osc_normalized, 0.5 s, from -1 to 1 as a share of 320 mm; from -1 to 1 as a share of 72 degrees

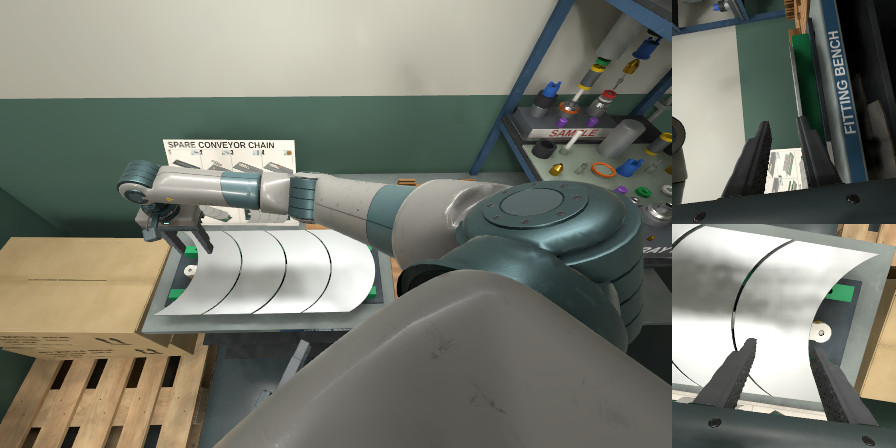R 660 -42 179, 0 -1 -100, 67 74 0, 64. L 285 -105 75, 39 -92 3, 1 -3 -100, 30. Base. Head -43 54. Camera 109 -49 851, 42 -40 -81, -68 -73 0

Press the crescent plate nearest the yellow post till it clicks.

done
